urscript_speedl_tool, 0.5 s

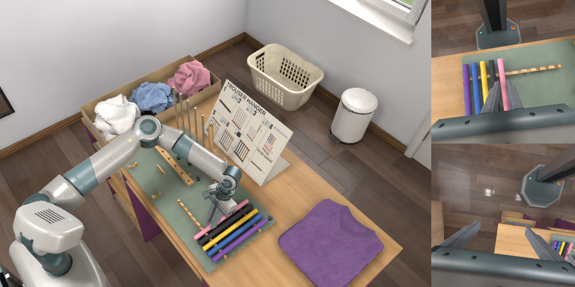R 119 1130 153, 0 100 0, -62 0 79, 128. L -17 1379 705, -27 94 -21, -61 0 79, 20. Base. Camera 1442, 0 78 63, 100 0 0

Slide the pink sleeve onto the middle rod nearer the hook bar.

speedl(in_tool([0.000, 0.000, 0.000, 0.00, 0.00, 0.00]), a=5) # right
rq_move(0) # right
speedl(in_tool([-0.010, 0.000, 0.021, 0.00, 0.00, 0.00]), a=5) # left
rq_move(215) # left
set_base([0.000, 0.000, 0.000])
